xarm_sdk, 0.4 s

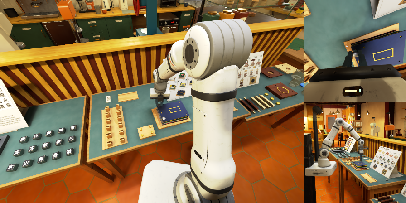R 489 194 80, 0 0 -100, 20 -98 0, 19. Base. Head 9 49. Camera 1 162 667, 65 10 -75, 16 -99 0
arm.set_servo_cartesian([489.2, 194.1, 80.0, 179.9, 0.0, 11.3])
arm.set_gripper_position(144)
base.move(0.0, 0.0, 0.0)
head.move(9.0, 49.0)

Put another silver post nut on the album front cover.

arm.set_servo_cartesian([488.5, 193.7, 69.3, 179.9, 0.0, 11.3])
arm.set_gripper_position(0)
head.move(8.9, 49.0)
